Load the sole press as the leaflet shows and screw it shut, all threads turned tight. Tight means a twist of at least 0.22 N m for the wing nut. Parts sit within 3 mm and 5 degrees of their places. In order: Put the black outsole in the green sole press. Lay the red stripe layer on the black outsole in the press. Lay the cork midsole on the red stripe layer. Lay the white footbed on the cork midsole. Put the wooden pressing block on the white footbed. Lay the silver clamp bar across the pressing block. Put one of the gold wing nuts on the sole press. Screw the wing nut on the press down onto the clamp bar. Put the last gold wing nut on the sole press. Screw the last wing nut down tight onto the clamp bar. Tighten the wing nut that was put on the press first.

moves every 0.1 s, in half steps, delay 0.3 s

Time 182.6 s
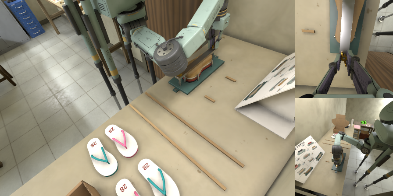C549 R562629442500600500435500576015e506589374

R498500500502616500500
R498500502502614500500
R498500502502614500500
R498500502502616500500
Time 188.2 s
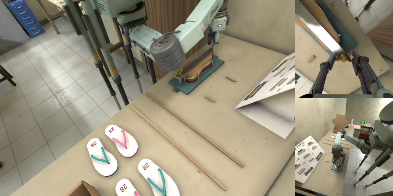C549 R562630442500600500488500599049e504584374

R500500500500476500500
hold
hold
hold
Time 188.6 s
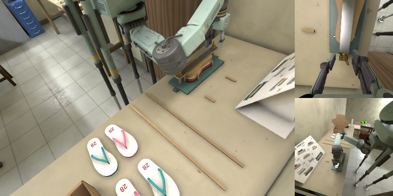C549 R562630442500600500426500567045e506590374

hold
hold
hold
hold
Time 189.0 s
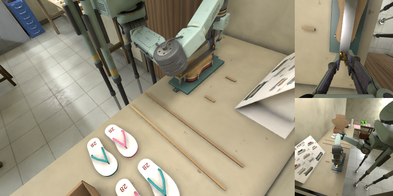C549 R562630442500600500425500566017e506590374

hold
R498500500
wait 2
R498500500500548500500
R498500500500596500500
R498500500502616500500
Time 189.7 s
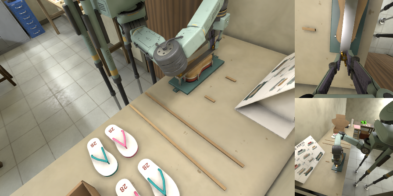C549 R562630442500600500425500566015e506590374

R498500500502616500500
R498500500502616502500
R498500500502616502500
R498500502502614500500
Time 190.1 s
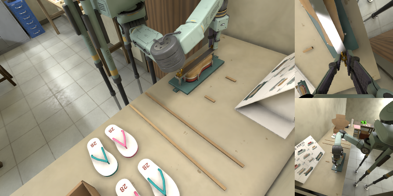C549 R562630441501600500482500598015e504585374

R498500502500616500500
R498500502502616500500e484448512
R498500502502614500500e492478504
R498500502502614500500e498494502
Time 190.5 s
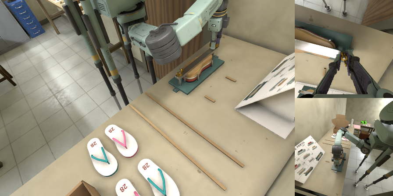C549 R562630441500600500563500577015e501577375

R498500504502616500500e502504500
R498500504502616500500e498496502
R500500504502612500500e502504500
R500500504502614500500e500498500
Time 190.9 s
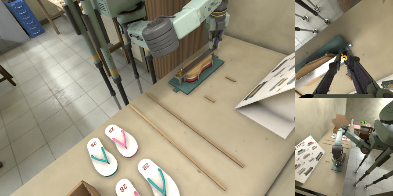C549 R562630441500600499600500502015e500571376

R500500502502616500500e502506498
R500500502502616500500e498498500
R500500502502614500500e500506498
R500500502500614500500e500498500
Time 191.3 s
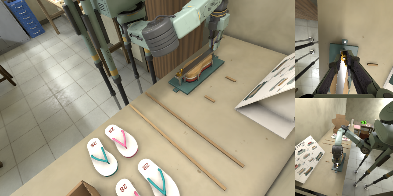C549 R562630442500600500566500425015e500571376

R502500502500614500500e504504500
R502500502502614500500e500500500
R502500502502614500500e502506498
R500500500500616500500e498496500
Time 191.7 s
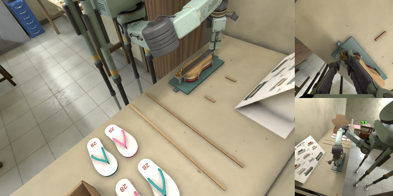C549 R562630442500600500486500401015e500571376

R500500500500616500500e498498500
R500500500500616500500e500496502
R500500500500614500500
R500500500502614500500e488464510
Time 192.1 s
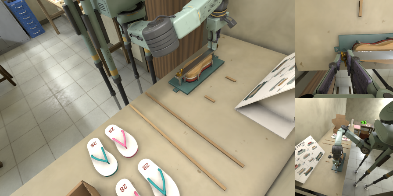C549 R562630442500600500416500446015e500571376

R500500500502608500500e494492502
R500500500500568500500
Re504508498
hold
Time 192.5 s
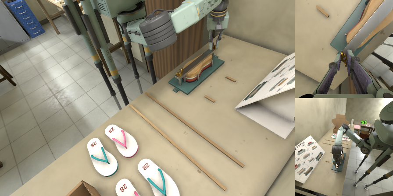C549 R562630442500600500404500528015e498566377

R500500500500500500500
R500500500500494500533
R500500500500456500500
R500500500500416500500
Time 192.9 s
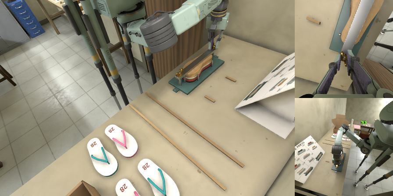C549 R562630442500600500411500546015e499568377

R500500500500398500500
R500500502500396500500e516544492
R500500502500398500500
R500500500498394500500
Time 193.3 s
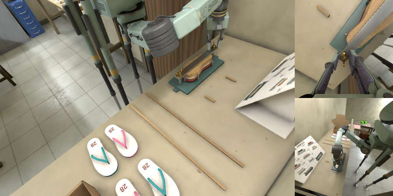C549 R562630442500600500400500506035e500571376

R500500500498396500500
R500500502500396500500e512538496
R500502500500394500500e502512498
R500502500500394500500
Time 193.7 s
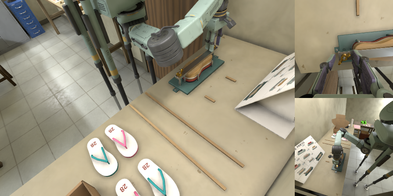C549 R562630442500600500425500434048e503579374

R498498500498396500500e502508498
R500500500500396498500e496492500
R500500500500398500500
R498500500498398500500e500498500
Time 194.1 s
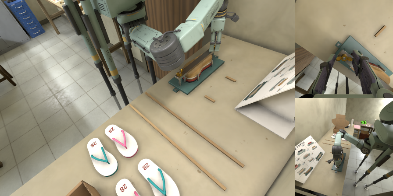C549 R562630442500600500494500400048e504584374

R500500500500398500500e498496500
R500500500500404500460
R500500500500440500500
R500500500500478500500
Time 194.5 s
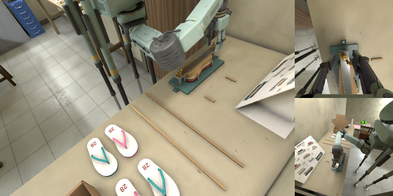C549 R562630442500600500566500425048e504583374

hold
hold
hold
hold
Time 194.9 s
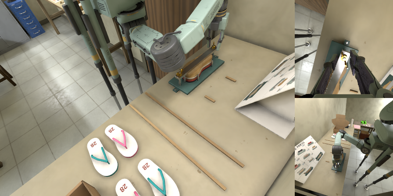C549 R562630442500600500589500454031e504585374

hold
hold
hold
R498502502500544500500
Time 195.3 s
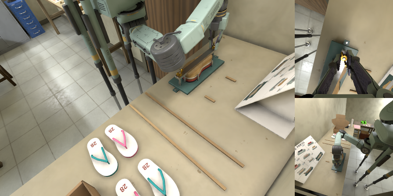C549 R562630442500600500589500454016e504585374

R498502502500586500500
R498502502500602500500
R498500502502602500500
R498500502502604500500
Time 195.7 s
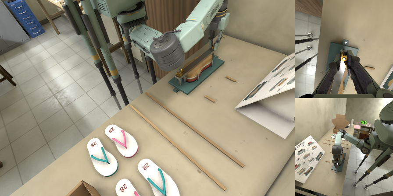C549 R562630442500600500576500435016e504584374

R498502502502604500500
R498502502502604502500
R498500502502606502500e496482506
R498500502502604502500e500498502
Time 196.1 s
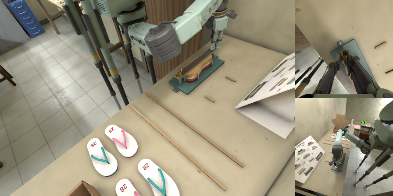C549 R562630442501600500511500401016e501575375

R500500502502604500500e504506500
R500502502502604500500e502504500
R500502502502598500500
R500502502500562500500
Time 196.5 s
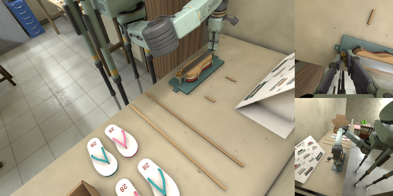C549 R562630442500600500438500422016e500571376

R500500502500524500500e500496502
hold
hold
R500500504500502502524
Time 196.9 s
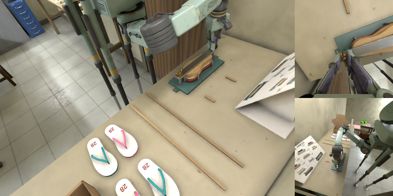C549 R562630441501600499406500465016e499569377

hold
R500500502500500500500
hold
hold
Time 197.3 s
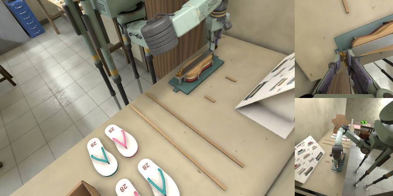C549 R562630442500600500406500466019e499569377

hold
hold
hold
R500488500
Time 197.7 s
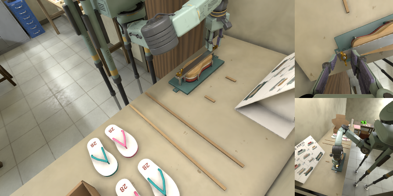C549 R562630442500600500406500466040e499569377

R500472498
R490456490500496500497
R479448481500488500500
R469456471500470500500
R461474465500454500500
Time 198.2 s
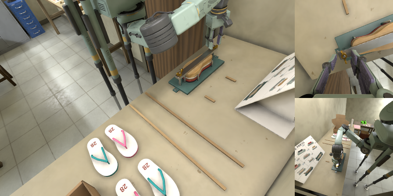C549 R562626442500600500406500465040e499568377

R449484455500442502500e449540471
R441488447500434502500e437544470
R434492442498426500500e413522478
R430494438498422500500e396504489
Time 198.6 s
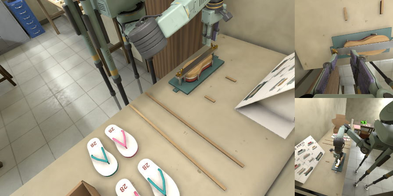C549 R554618435501600500419501442037e490568374

R430498440498424502500e392502495
R435500444498426502500e396496505
R434500442500430502500e394504509
R434502442500436502500e396506517
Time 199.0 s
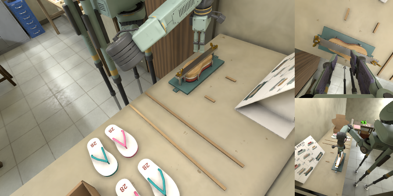C549 R540616422501600500461500408037e472574369

R443504447498442500500e405500522
R453504457498448500500e428504520
R463504467498456502500e448506515
R469508473500462502500e456502517
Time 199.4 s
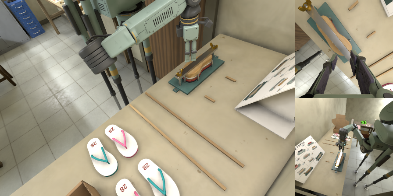C549 R525616409501600500511500401037e448576371

R477508481500470502500e464490519
R484508486498476500500e470484519
R490508492498484500500e482492510
R494510494500492500500e492502504
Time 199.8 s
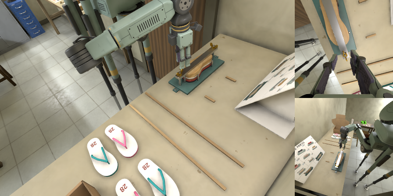C549 R518618402500600500542500409037e434577375

hold
hold
hold
hold
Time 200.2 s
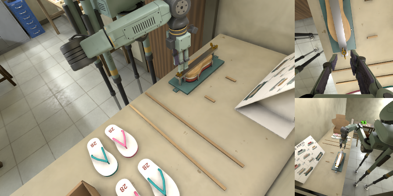C549 R516619401500600500551500414037e430575377

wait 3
R500512500500502500500
R500524502
R500538502500502500500
R500544500
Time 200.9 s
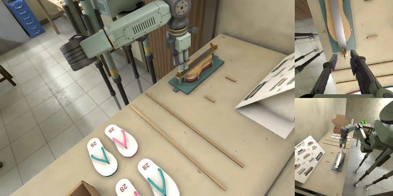C549 R516620401500600500550500414037e430575377

R500538500
R500524500
R500510500
R500502500
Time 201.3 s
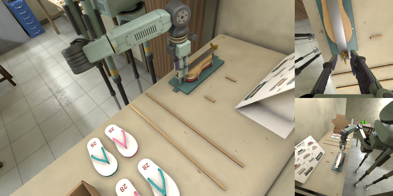C549 R516628401500600500549500413037e429578377

hold
R500500500500500500471
hold
hold
hold
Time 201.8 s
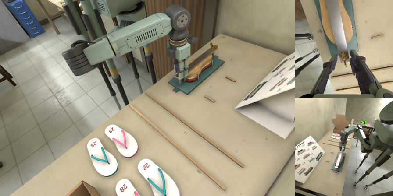C549 R516630401500600500549500413037e429580376

hold
hold
hold
hold
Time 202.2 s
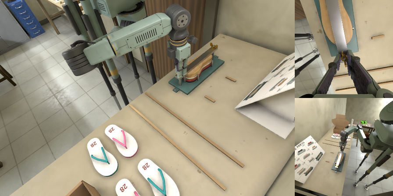C549 R516630401500600500549500413016e429580376

hold
hold
R500500500500546500500
R500500500500592500500
R500500500500608500500
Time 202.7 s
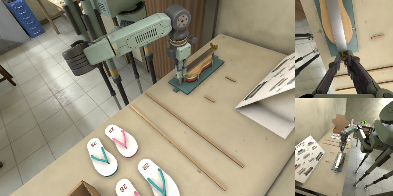C549 R516630401500600500549500413016e429580376

R500500500502608500500e494466516
R500500500502610500500e498482508
R500500500500610500500e502500500
R500500502500612500500e502498500
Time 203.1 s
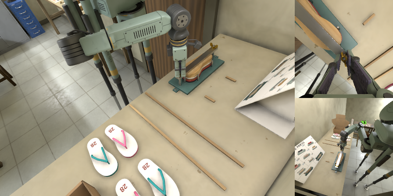C549 R516630401500600500488500401016e428572380

R500500502500604500500e502502498
R500500502500566500500
R500500502500526500500
hold
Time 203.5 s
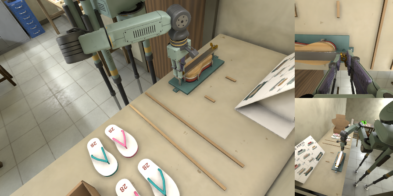C549 R516630400500600500420500440016e427570380

hold
R502500502500502502523
R502500502500500502500
hold
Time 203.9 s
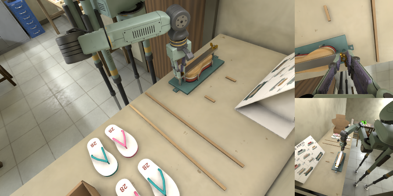C549 R516630400501600500410501456017e427570380

hold
hold
hold
hold
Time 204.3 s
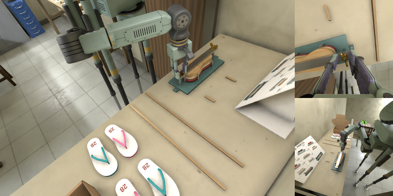C549 R516630401500600500410500455036e428570380

hold
R500488500
R500474500500500500530
R500452500
R500434500e500482508
R500426500e502480508
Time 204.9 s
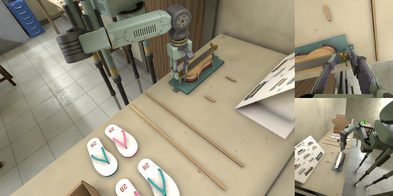C549 R516629400500600500410500456040e428570380

R500426500
R500446500
R500466500
R500486500
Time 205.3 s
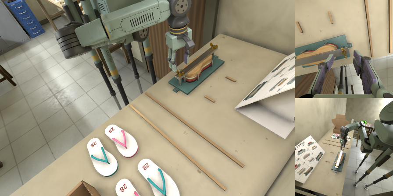C549 R516616401500600500410500456059e428566382

R500496500
hold
hold
R500500500
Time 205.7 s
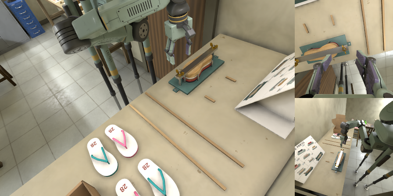C549 R516608401500600500410500456070e428562384

hold
hold
hold
hold
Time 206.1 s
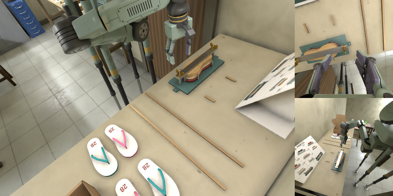C549 R516608401500600500410500456070e429562384

hold
hold
hold
hold
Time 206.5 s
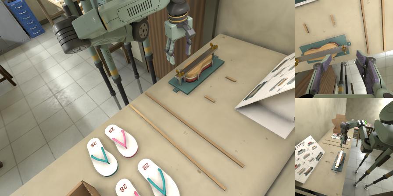C549 R516608401500600500410500456070e429562384

done
